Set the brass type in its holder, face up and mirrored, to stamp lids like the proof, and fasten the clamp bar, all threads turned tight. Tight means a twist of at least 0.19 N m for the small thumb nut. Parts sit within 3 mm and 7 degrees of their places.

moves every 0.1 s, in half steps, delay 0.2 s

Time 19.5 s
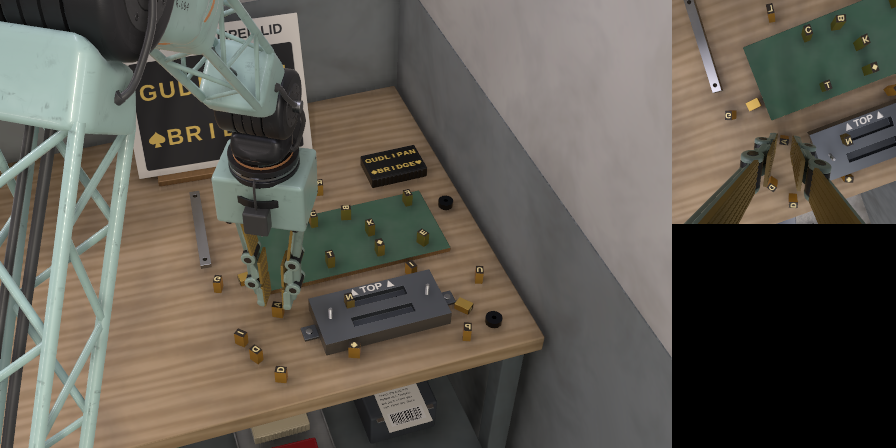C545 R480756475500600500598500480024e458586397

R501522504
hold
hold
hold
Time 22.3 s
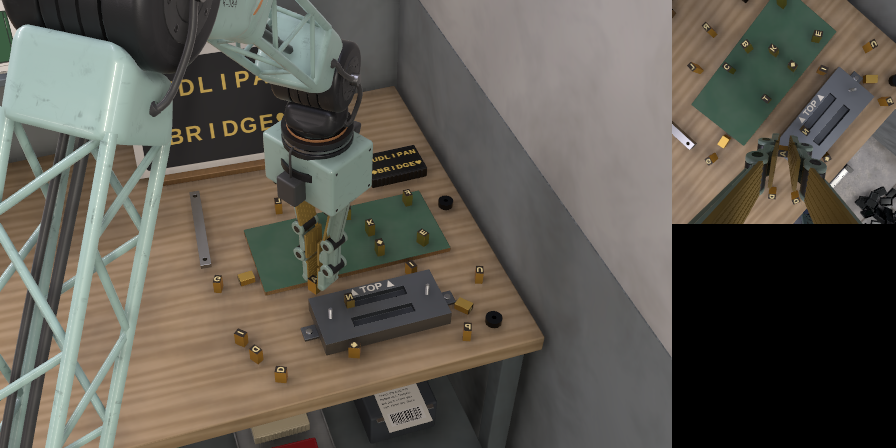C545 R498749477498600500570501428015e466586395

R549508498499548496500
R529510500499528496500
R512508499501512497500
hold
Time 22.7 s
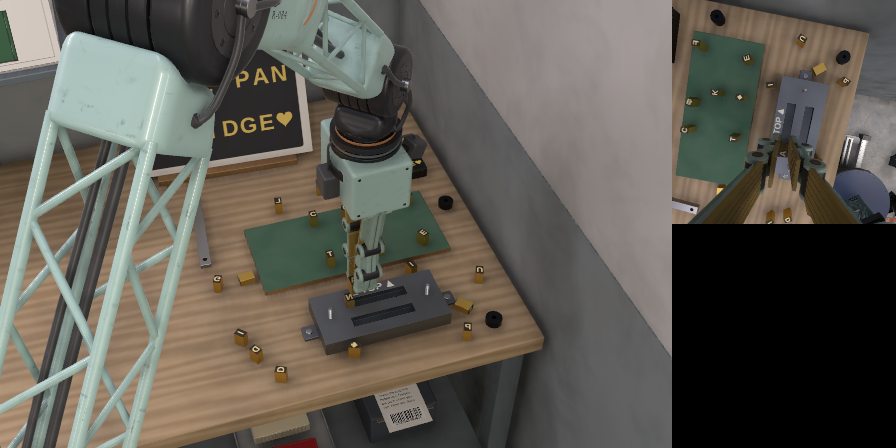C545 R511751476499600500533500406015e475589395

hold
hold
R500504500
R502510499
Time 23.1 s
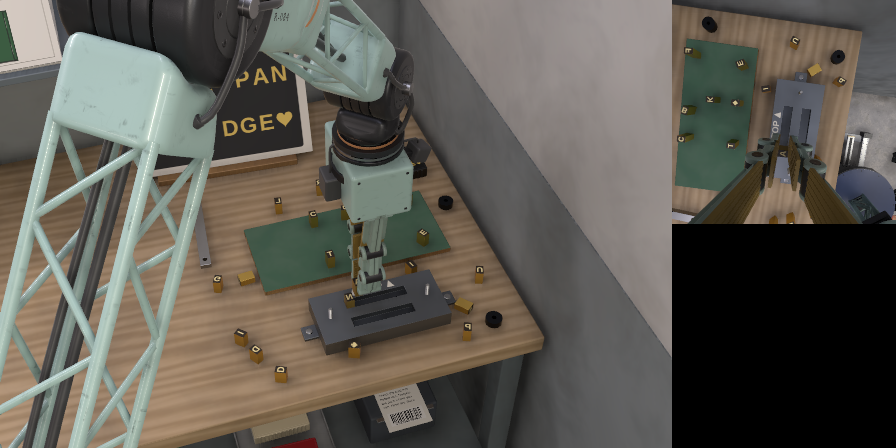C545 R512752476500600500530500405015e475589396

R500518500
R500522500502500499500
R498520501
R498516501
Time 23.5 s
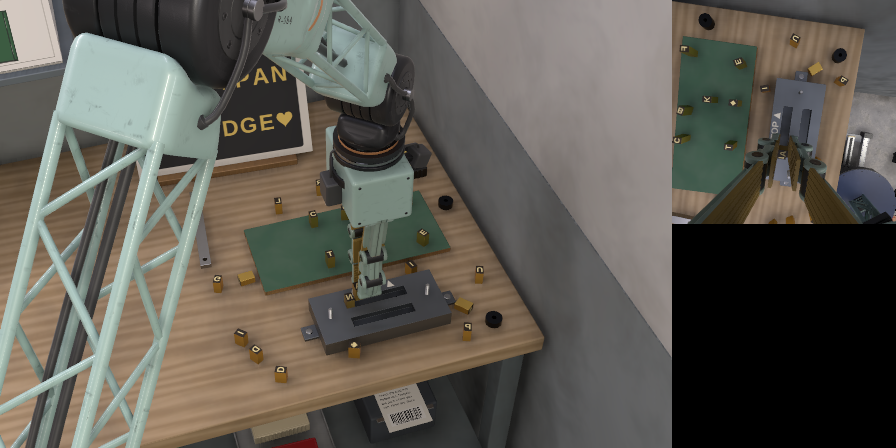C545 R512754476500600500530500405015e476590397

R497512499
R496508498
R496506498
R498508501
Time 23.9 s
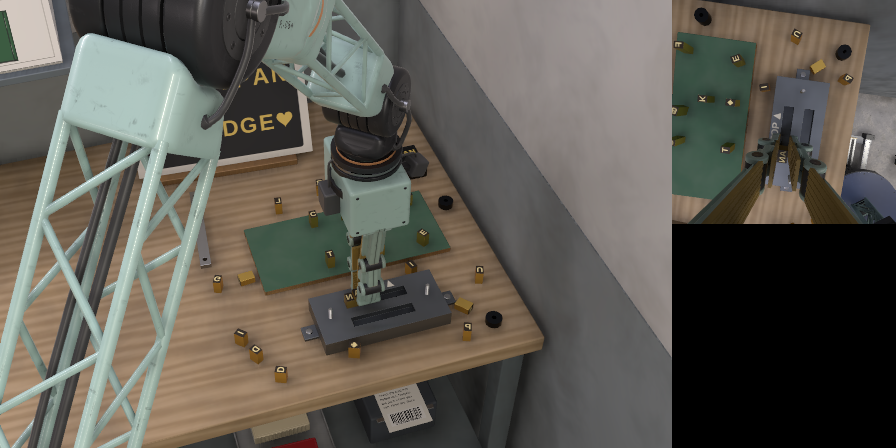C545 R512758476500600500530500405015e476592398

hold
hold
hold
R499500498501500502510
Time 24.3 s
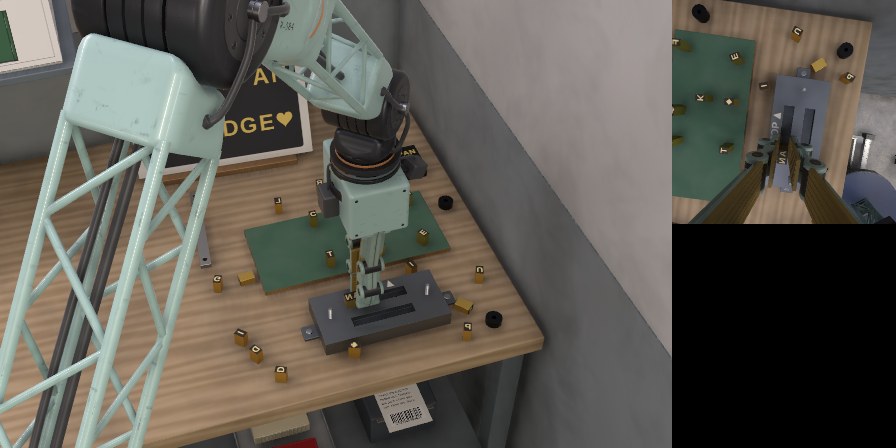C545 R511759476500600500530500405015e476592399

R500500500501500502506
hold
hold
R500500500
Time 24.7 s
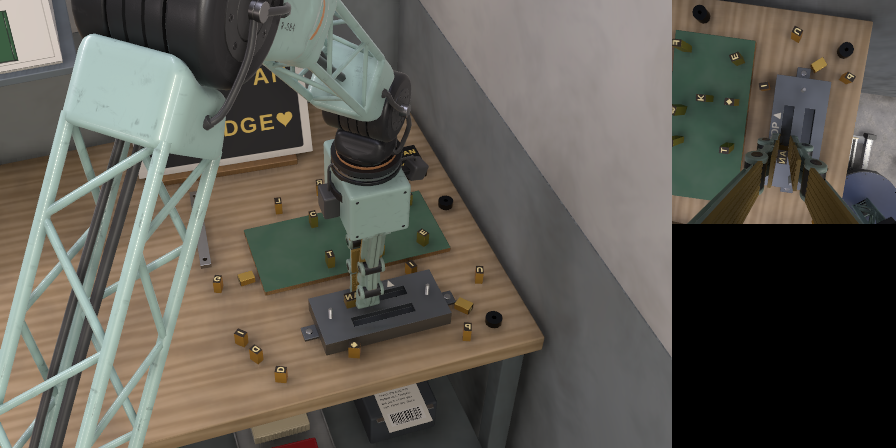C545 R511759476500600501530501405021e476592399

hold
R500494500
R502480499
R520472494499506498505
R549472483498514497500
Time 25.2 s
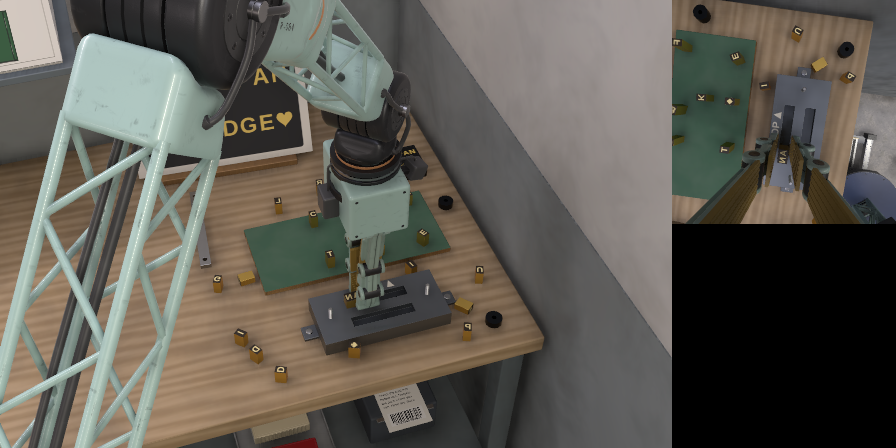C545 R511759476500600501530501405021e476592399

R577482474498522494500
R592490471500528493500
R596498470500530493500
R599500468499530491500
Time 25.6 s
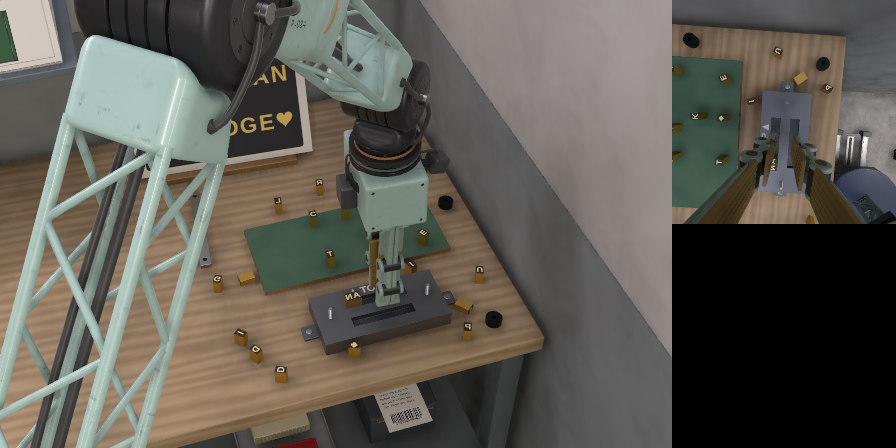C545 R521753473502600500521500402026e479590395

R593504470500528490500
R584508474500524490500
R564514480500518490500
R536522490500510493500
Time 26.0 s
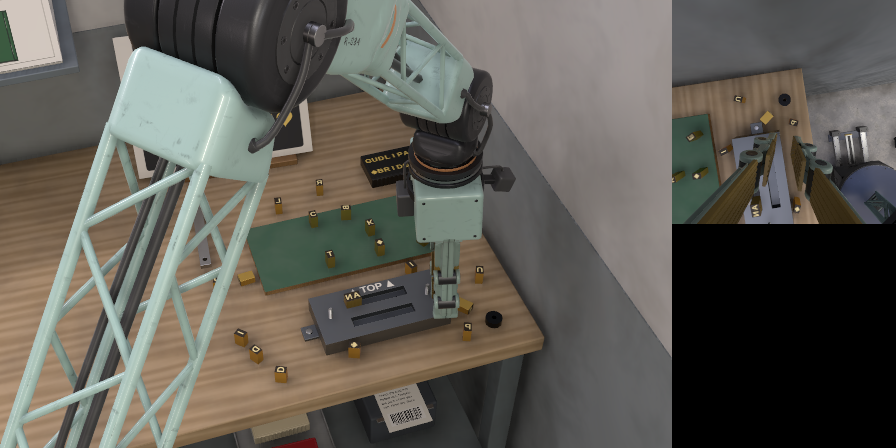C545 R541753466506600500499500400026e488591391

R515520494499504496500
R504512499
hold
hold
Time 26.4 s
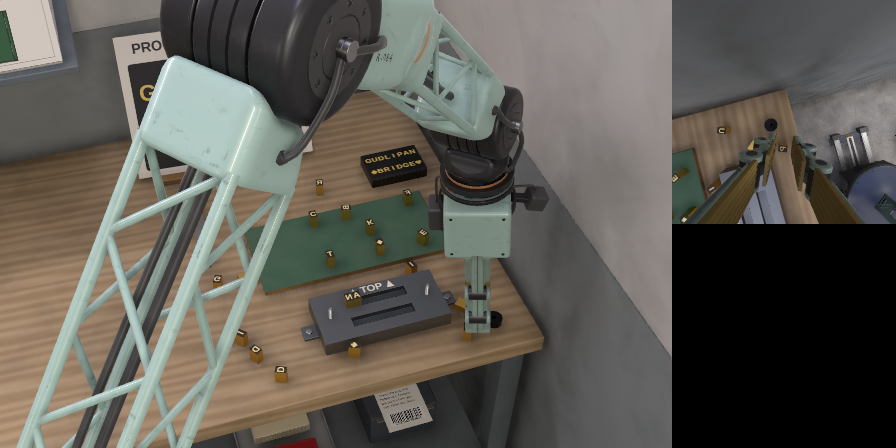C545 R551757463509600499490500401026e493594392

hold
R500510500
R500520500
R500526500
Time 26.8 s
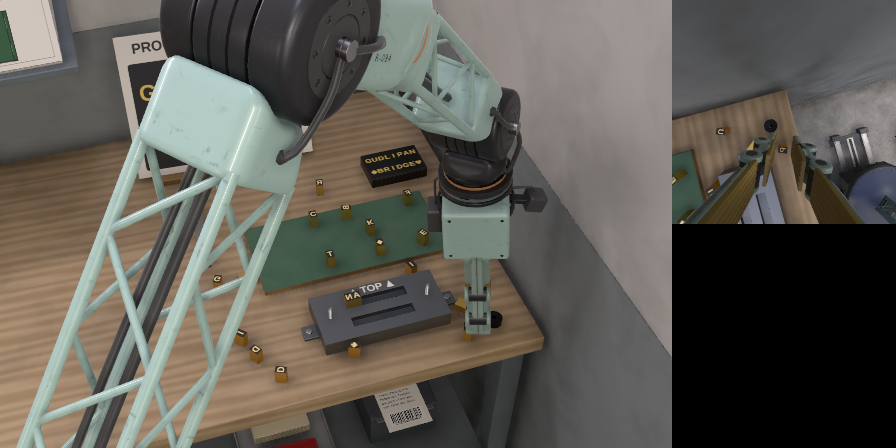C545 R551757463510599499490500401026e493594392

R500522500
R500514500
R500506500
hold
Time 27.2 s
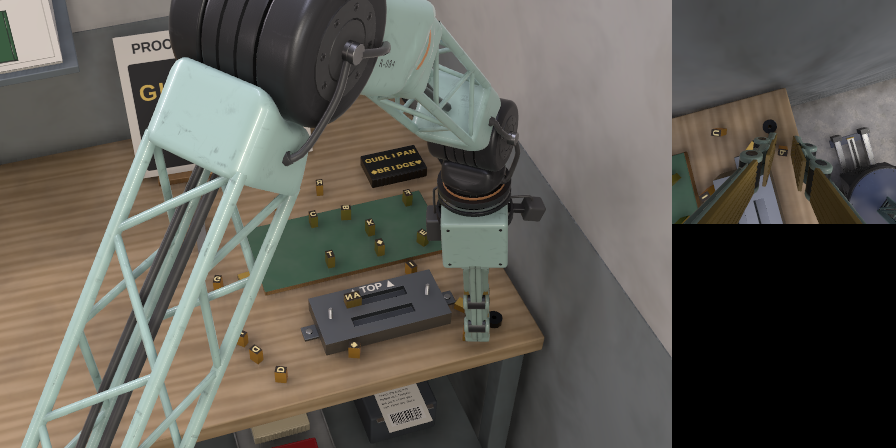C545 R551761463510599499490500401026e494596394

R500500500500502500474
hold
hold
hold
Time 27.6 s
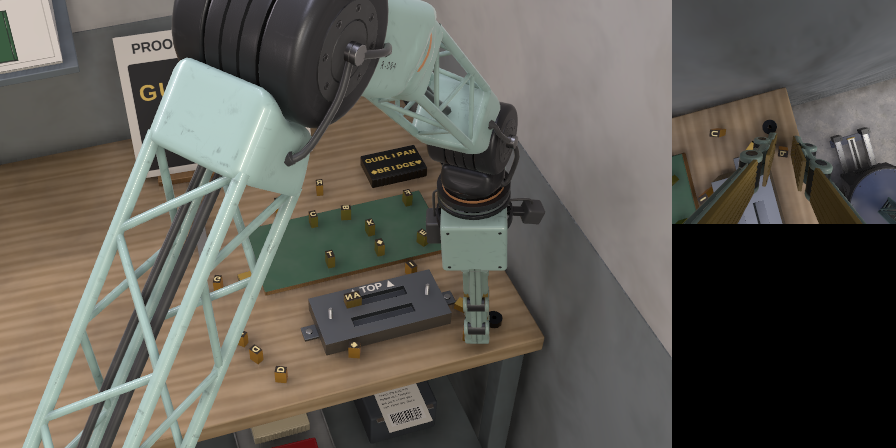C545 R551762463510599499489500401024e494596394

R500498500
R500486500
R496468501500498500500
R483446507500494500500
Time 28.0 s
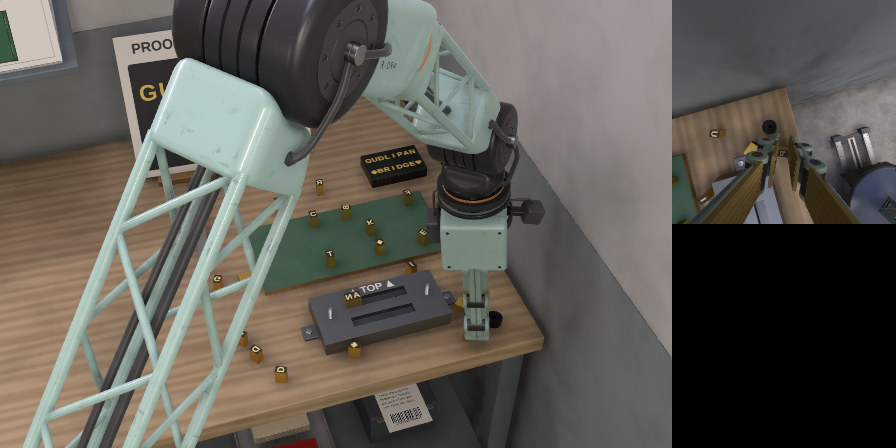C545 R551762463510599499489500401015e494596394

R466434514500488500500
R438450523498480501500
R415480532498472501500
R400500537498468501500
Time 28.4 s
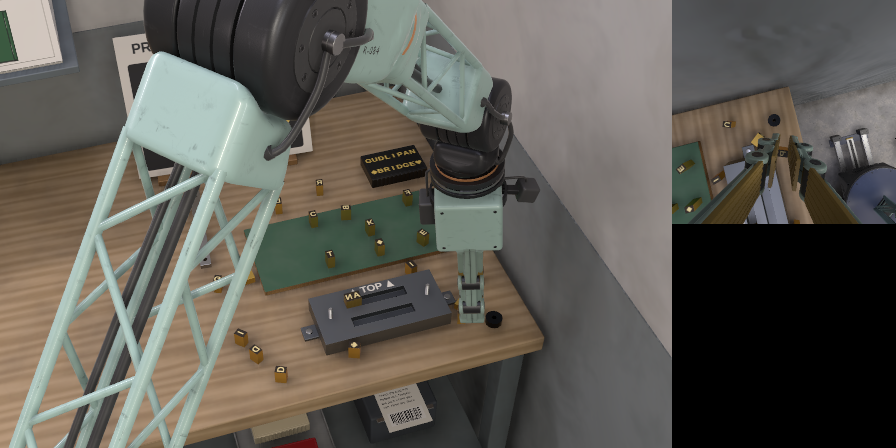C545 R547752465511599500494500400015e489591390

R398500536500468500500
R409500533501472502500
R423504529501476504500
R446510520501482504500
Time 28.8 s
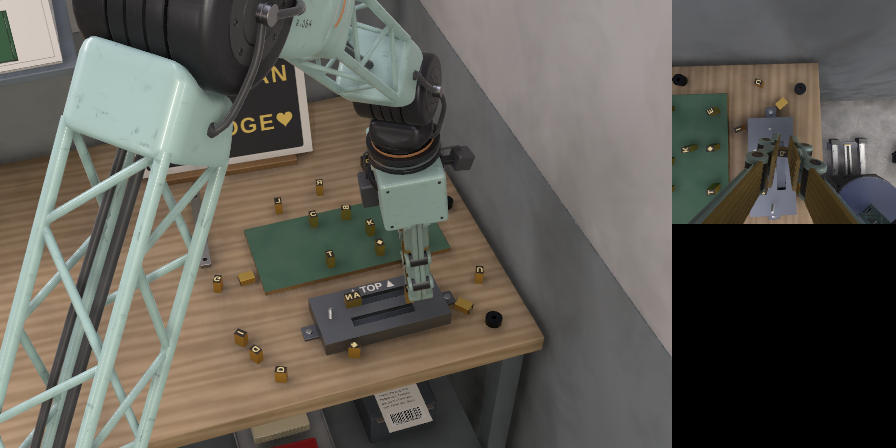C545 R527749472512599501516499401015e477587392

R467512513501488504500
R487508506
hold
R502500499
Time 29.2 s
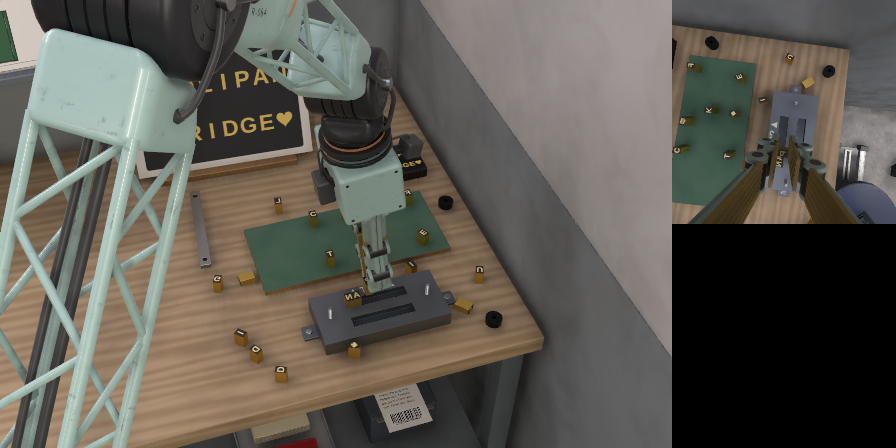C545 R515751477511599503530499405015e471587395

R500500500
hold
R500504500
R501508502502500499500
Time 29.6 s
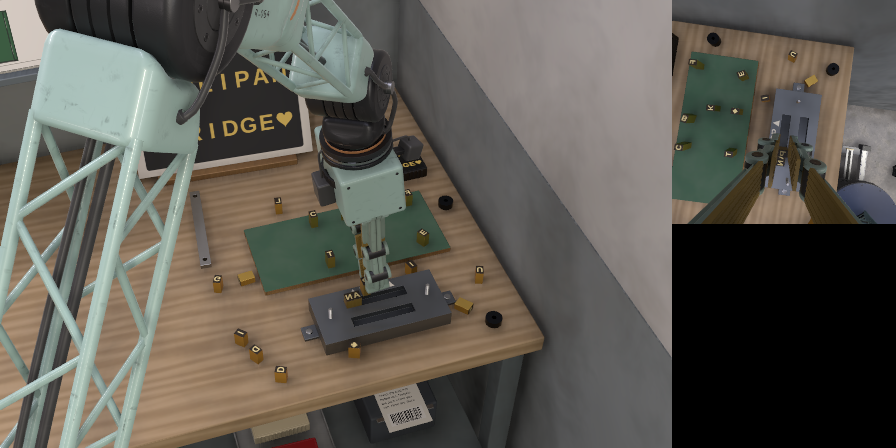C545 R515751477510599503530500405015e472587395

R501516502
R499522498
R499524498
R499518498
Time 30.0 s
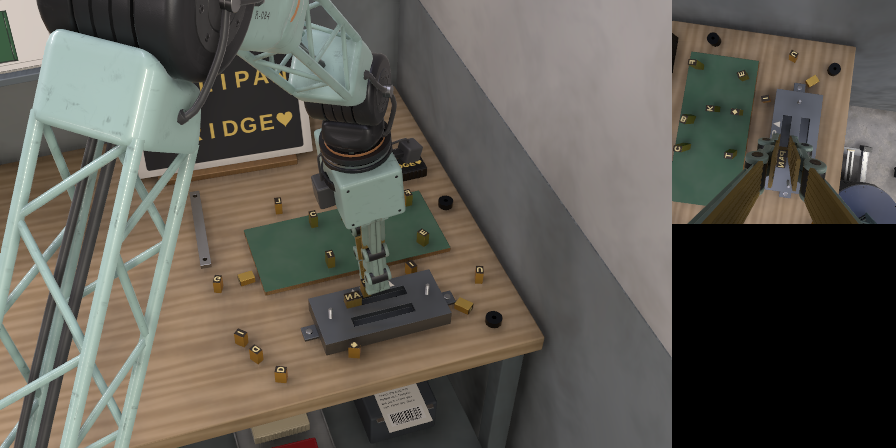C545 R515753477510599504530500405015e472588395

R497512499
R496508501
R497506499
R500508500
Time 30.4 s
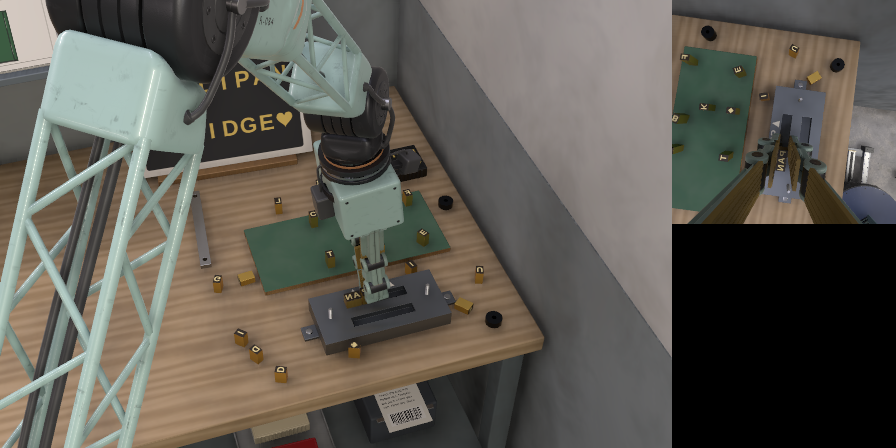C545 R514757477510599504530500405015e473590397

R500506500501500502500
hold
hold
R500500500500500500500
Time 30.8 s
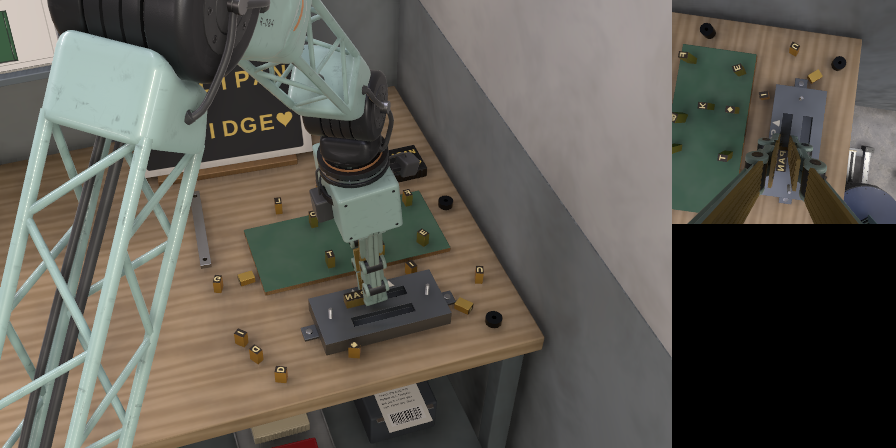C545 R514758477510599504530500405015e473590398

hold
hold
hold
R500500500500500500510
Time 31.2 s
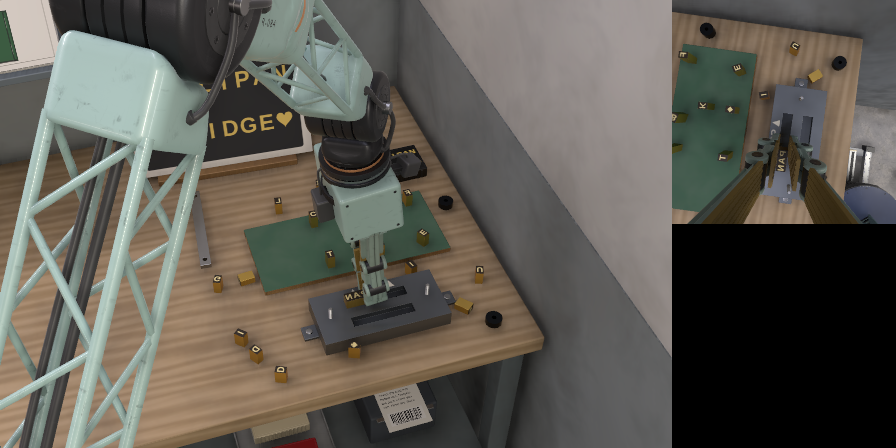C545 R514758477509599504530501405015e473590398

R498500501500500500506
hold
R500500500
hold
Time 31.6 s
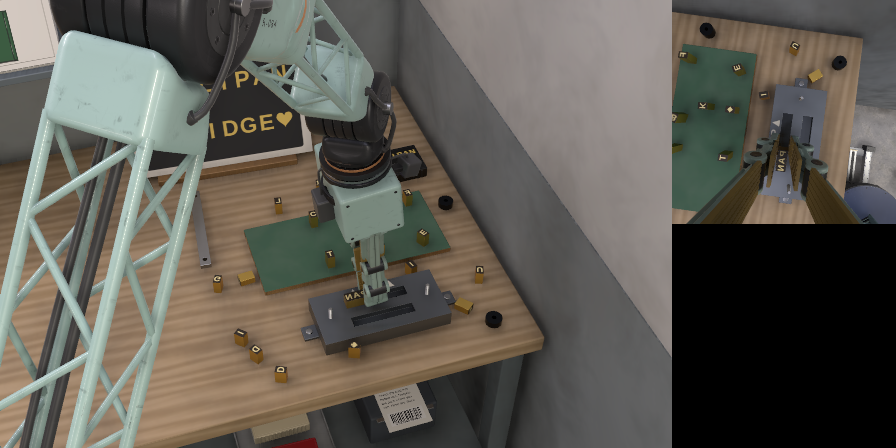C545 R514758477509599504530501405024e473590398

R497488499
R491474497499498498505
R462470490497484499500
R428480479495466503500
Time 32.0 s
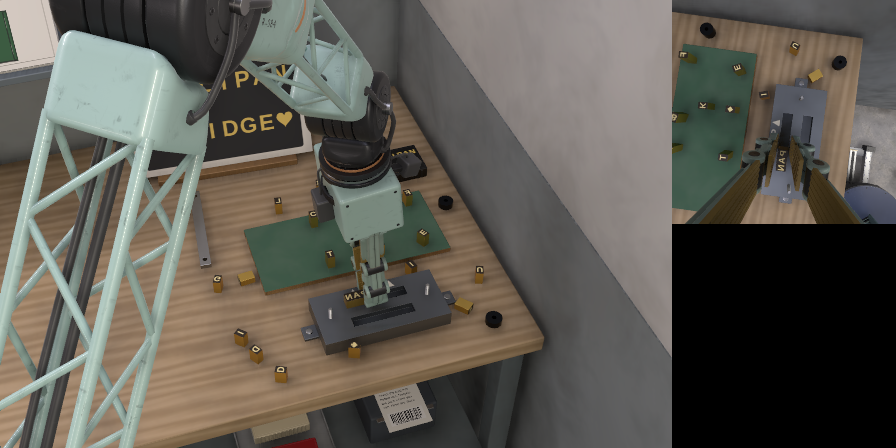C545 R514758477509599504530501405021e473590397

R406488472493454505500
R396496469492448506500
R392502470493446507500
R392502467494448509500
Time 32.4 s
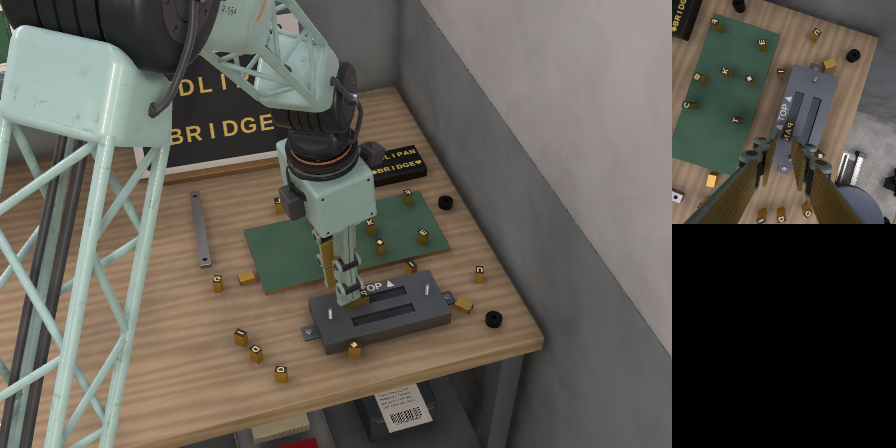C545 R500753473508600504550499413026e465584393

R399506470494450509500
R410512475494454509500
R437522483496468508500
R466526489497484507500
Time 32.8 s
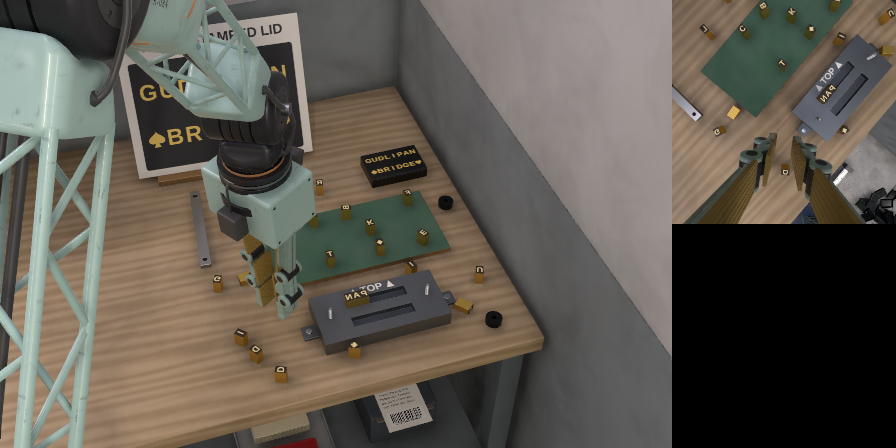C545 R478753467504600502579498439026e455580390

R487520495
R497510499498498504500
R500500500
hold
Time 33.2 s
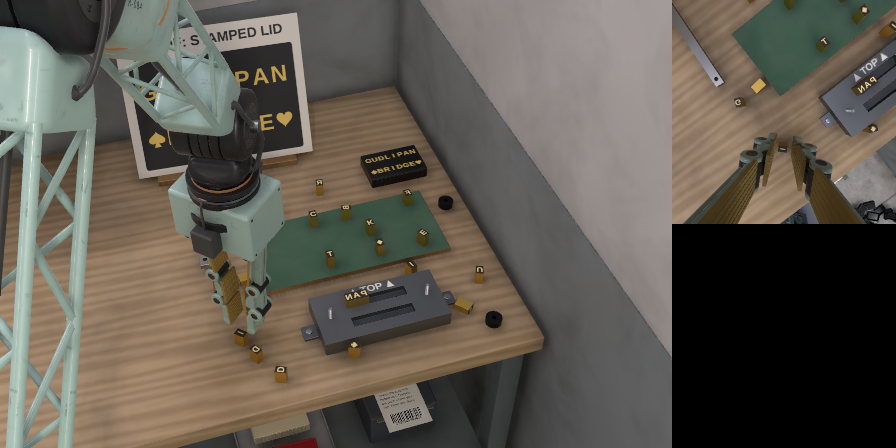C545 R469758464501600501588499452026e452581392

R500500500
R500508500
R500518500
R500522500
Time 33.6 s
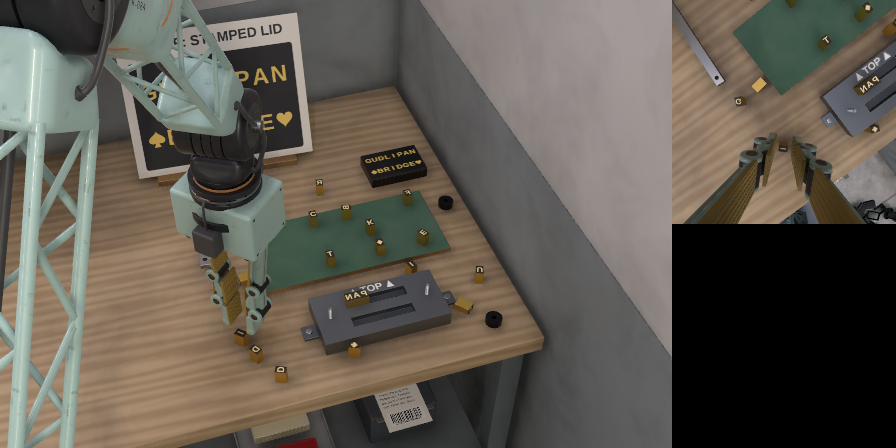C545 R469758464500600500588500453026e452581392

R500522500500500500474
R500514500
R500508500
hold
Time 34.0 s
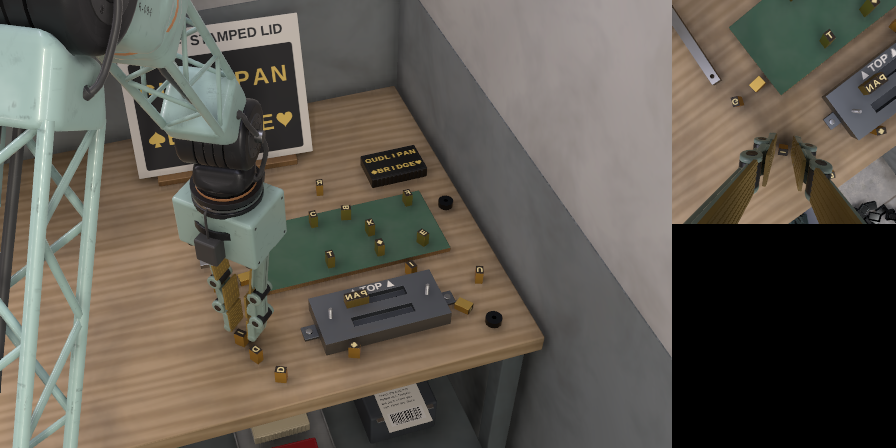C545 R469762464500600500588500453026e453583395

hold
hold
R500498500
R500488500
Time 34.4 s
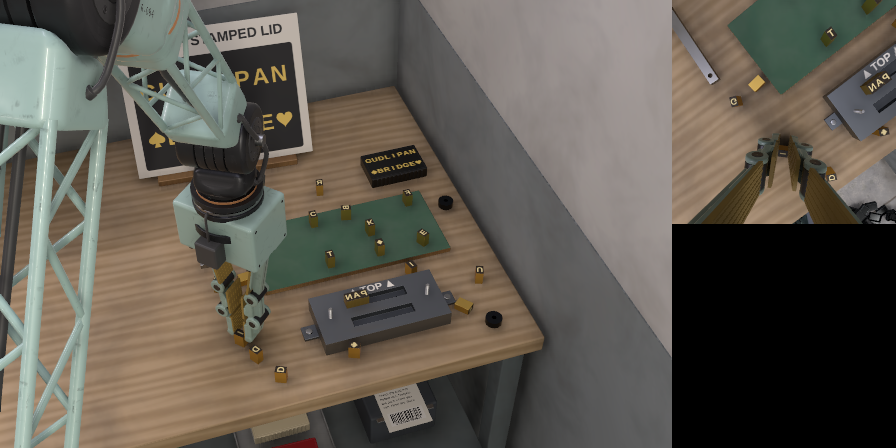C545 R469763464500600500588500453015e453584396

R500472500500502500500
R512450504500506500500
R530432508500514500500
R560446517498526501500
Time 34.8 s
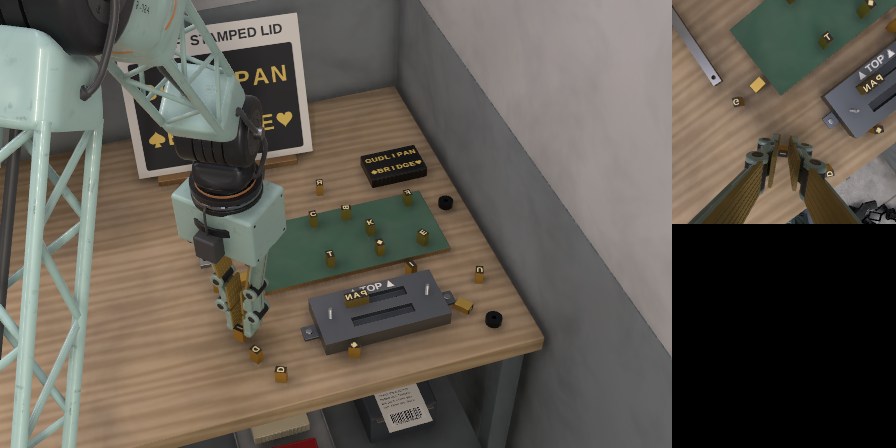C545 R469759464500600500588500452015e453582394

R587476525498540501500
R602500532498546501500
R605502530502546499500
R605502530502546496500
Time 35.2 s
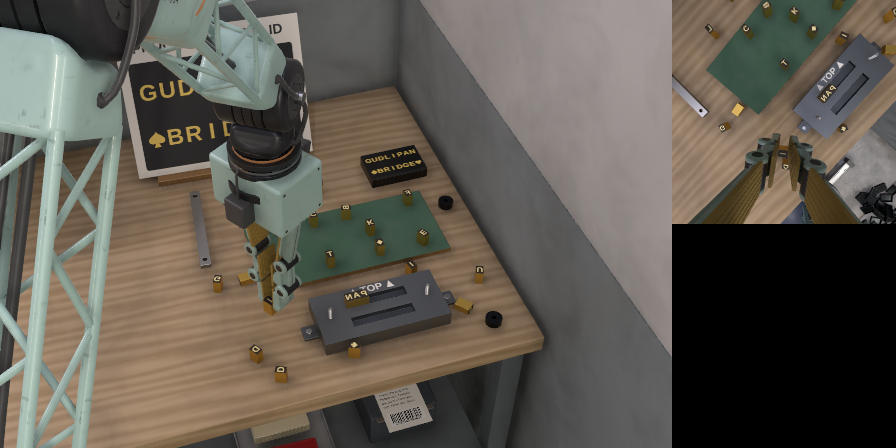C545 R483749468499600499574500433015e458580389

R604500528501546494500
R597504528501544494500
R585506524499538496500
R563508517502528496500
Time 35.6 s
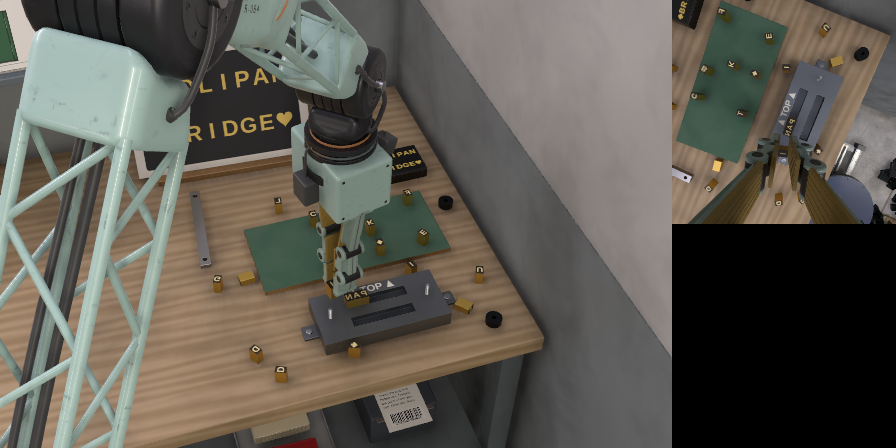C545 R505749475498600499548500412015e470586393

R538512510502518496500
R518510505502508496500
hold
hold
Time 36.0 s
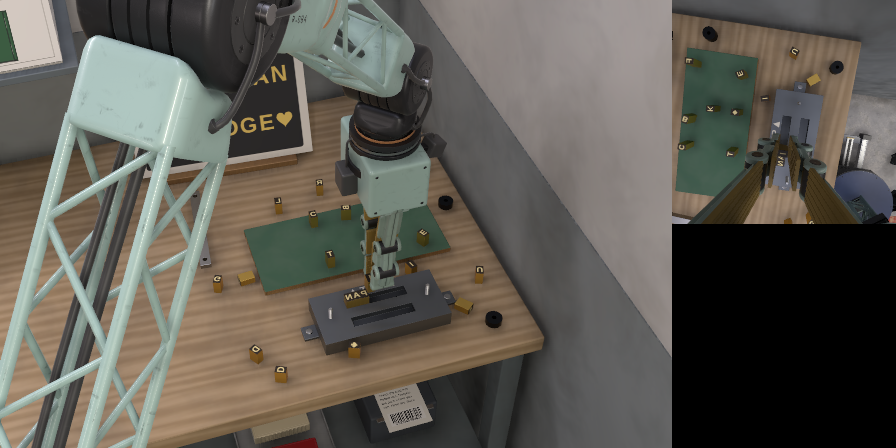C545 R517751478499600500530500405015e478591397

R500500500
hold
R501504502
R500508500
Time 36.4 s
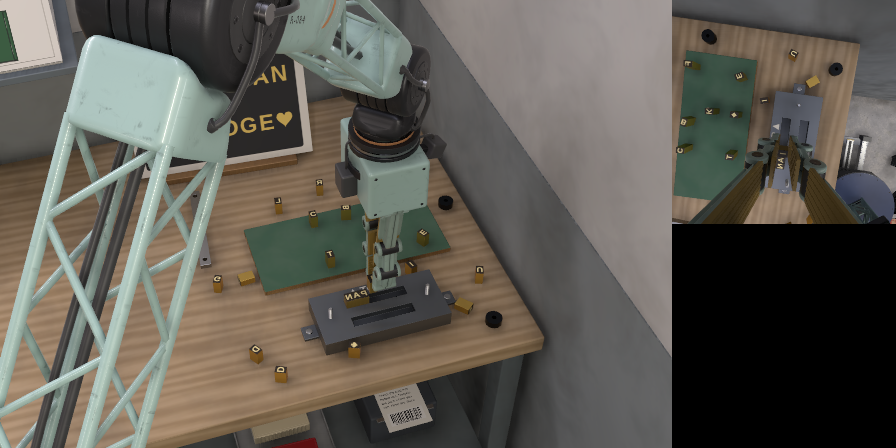C545 R517752478500600500530500405015e478591397

R500516500
R499522498
R500522500
R498518501
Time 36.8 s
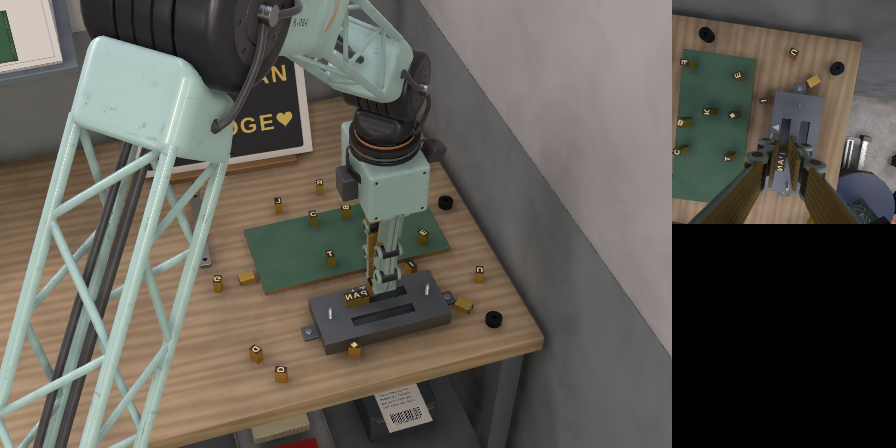C545 R517754478500600500530500405015e478592398

R497512499
R497510499
R497508499
R498508501
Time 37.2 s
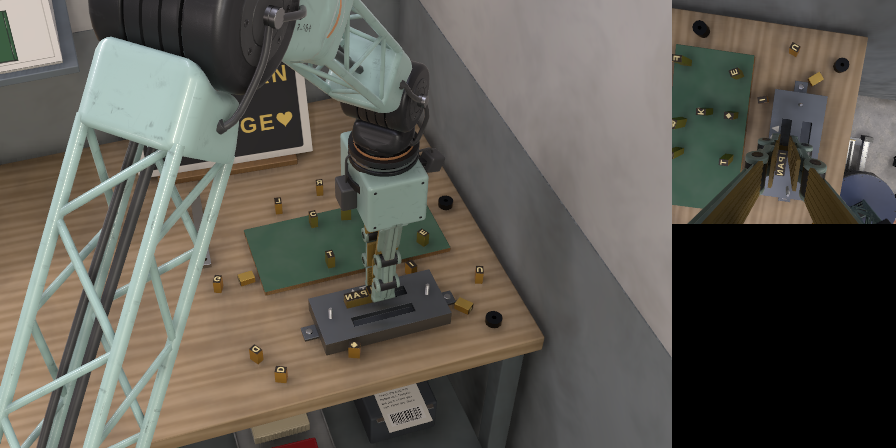C545 R517758478500600500530500405015e479594399

hold
R498502501
hold
hold
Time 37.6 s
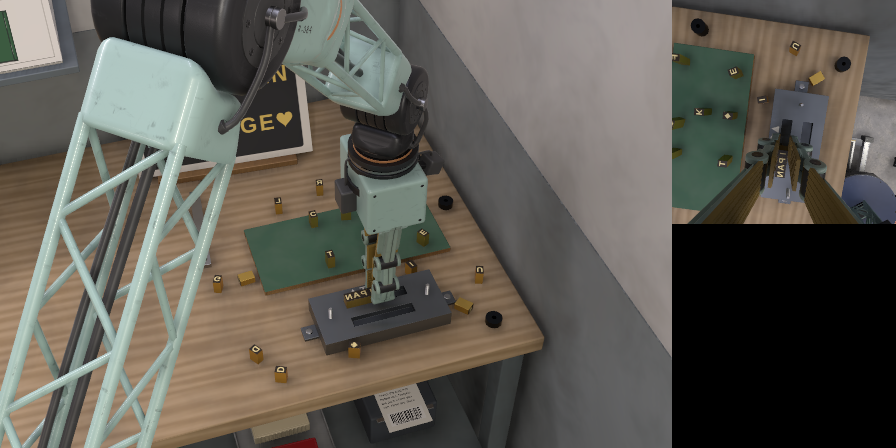C545 R517759478500600500530500405015e479594400

R500500500
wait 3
R500500500500500500510
R500500500500500500506
hold
hold
R500498500
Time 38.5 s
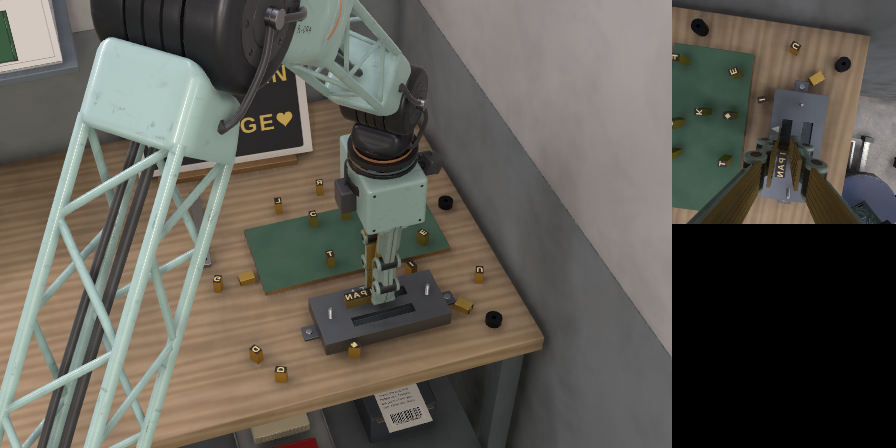C545 R517759478500600500530500405024e479594400

R498486501
R493474507500502500505
R475472531
R459480560500504500500
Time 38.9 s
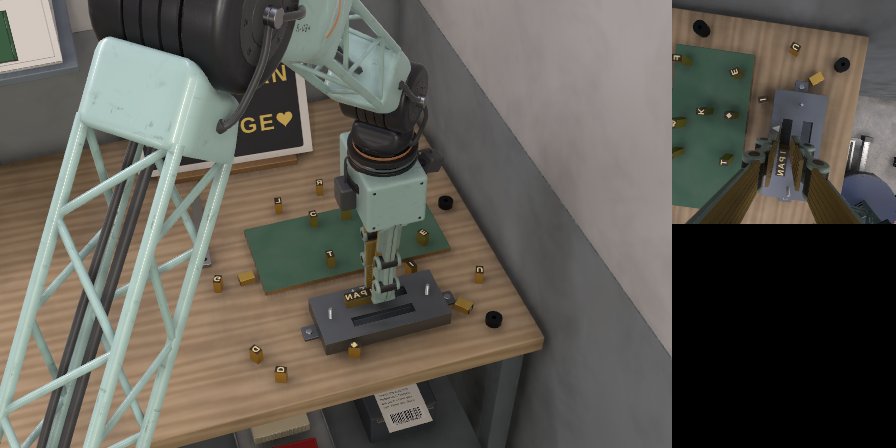C545 R517757478500600500530500405021e479594400

R447492578500506500500
R442498581500508500500
R440502585500508500500
R440502585501506502500
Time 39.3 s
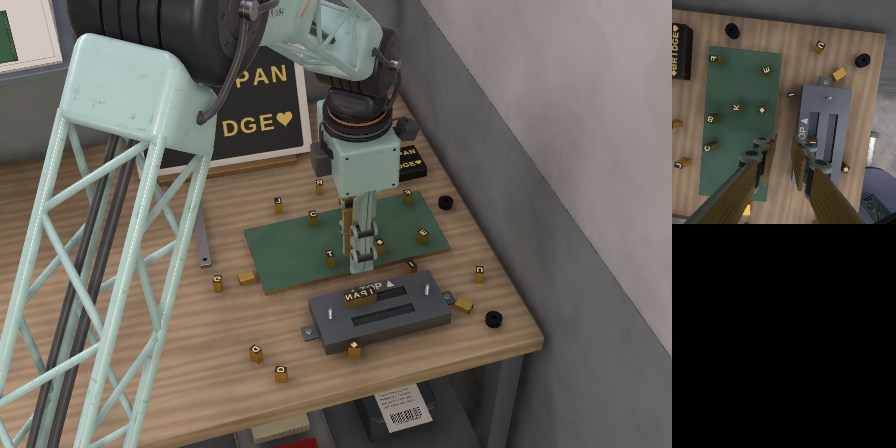C545 R508753491500600500526500404026e474595404

R440502585503506501500
R441502584503506501500
R441502587503506501500
R443504583504506502500
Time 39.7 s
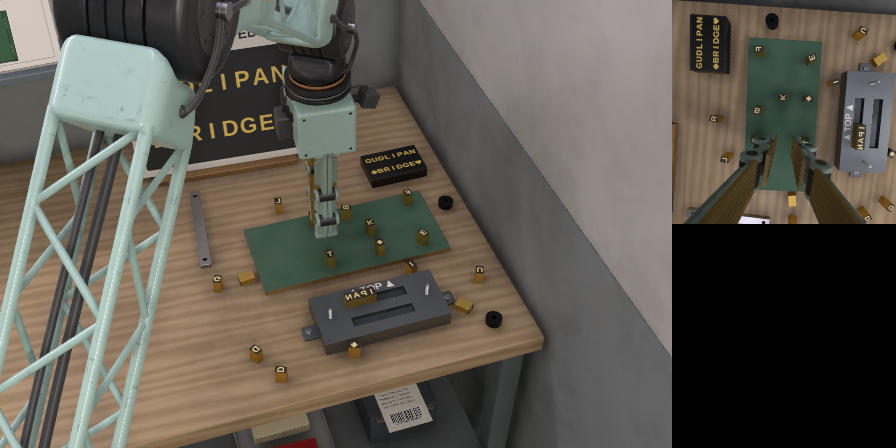C545 R495753510501600499521498402026e467603415

R449508574504506502500
R457514561
R474522540503502501500
R486524519
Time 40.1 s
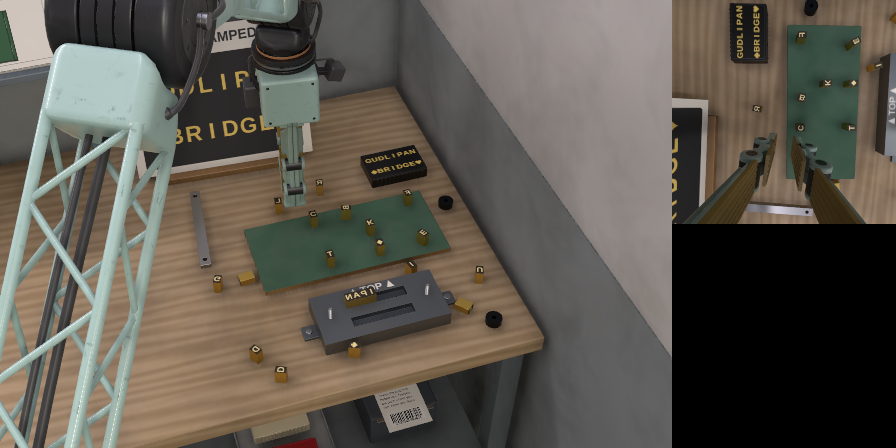C545 R483754527500600498517498401026e460613425

R497516507
hold
hold
R502500499503500501500
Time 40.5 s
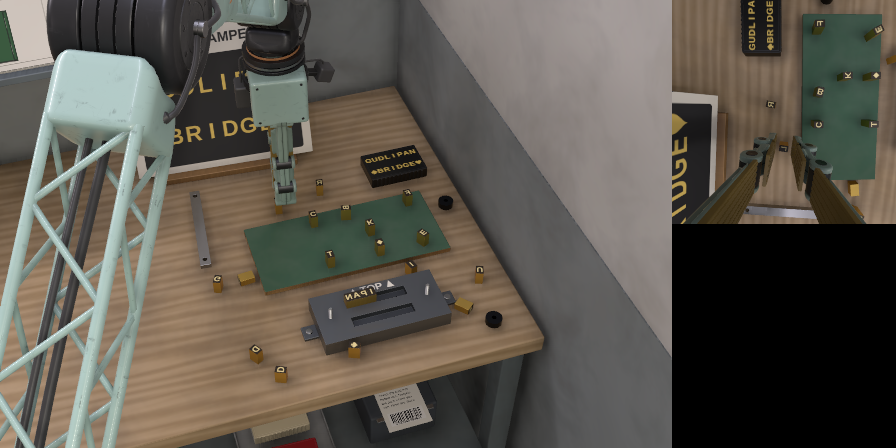C545 R480758531500600499516499401026e458618430

hold
R500498500
hold
R500500500
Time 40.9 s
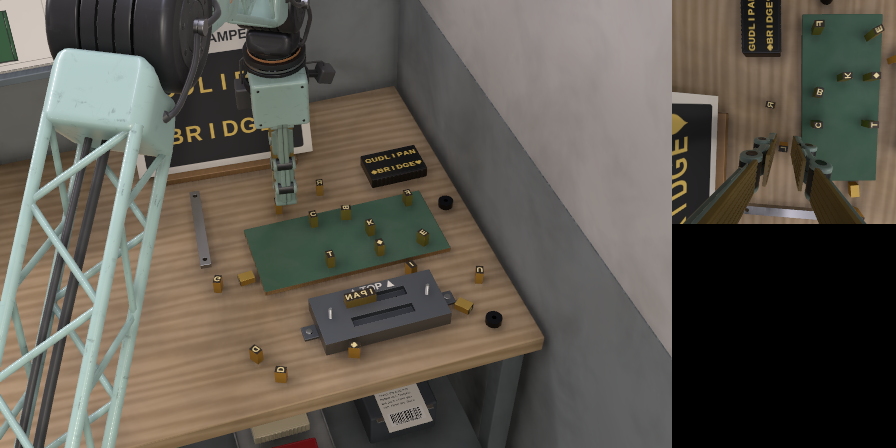C545 R480758531500600500516500401026e459617429

R500506500
R500516500
R500522500
R502524499
R502516499
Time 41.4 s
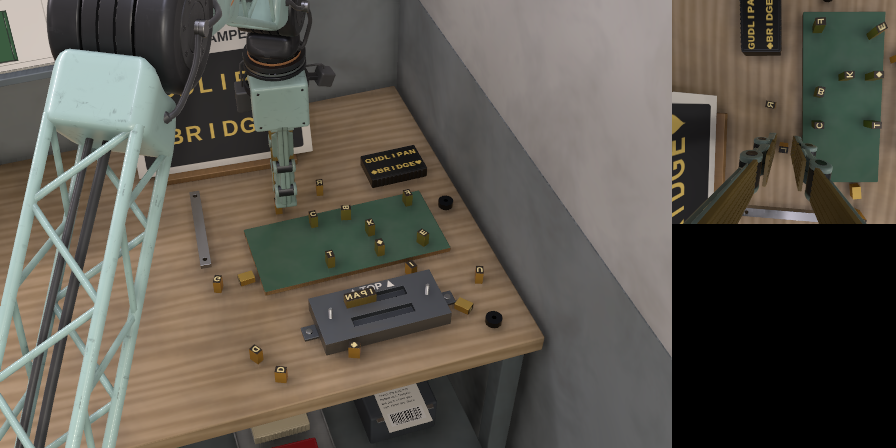C545 R480760531500600500516500401026e459617430

R500508500
hold
R500500500500502500474
hold
hold
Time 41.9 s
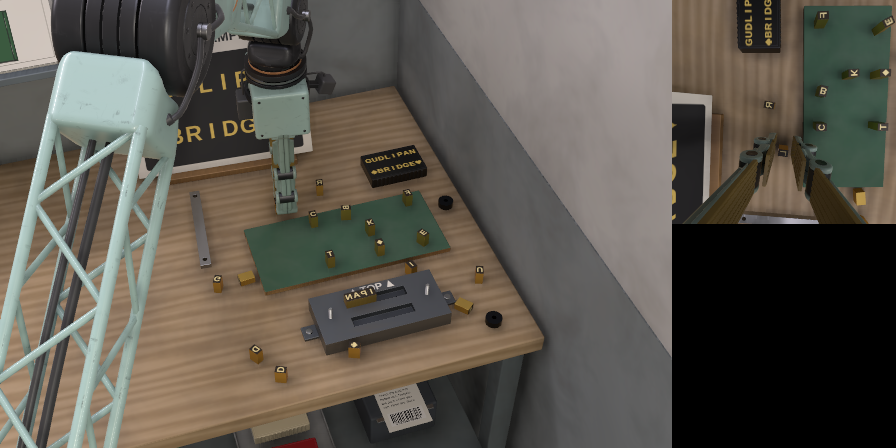C545 R480763530500600500516500401026e459619431

hold
hold
hold
R500496500
